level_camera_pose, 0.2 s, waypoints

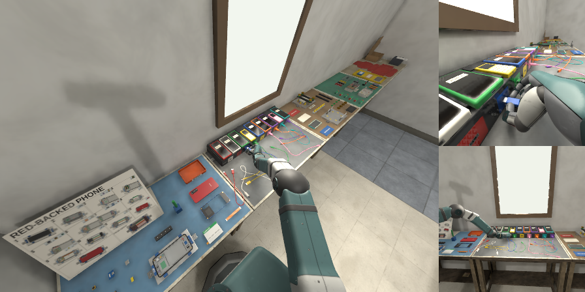R 206 805 645, -47 69 55, 71 -7 71, 4, tips 17 33 106, 19 60 108, 7 45 62. Base. Head 52 50. Camera 825, 0 77 64, 100 0 0
R551701411453569555571493571004t500500500i500500500m500500500 B500500500 E500500

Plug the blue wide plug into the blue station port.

R551701411453569555571493570000t503511494i502485491
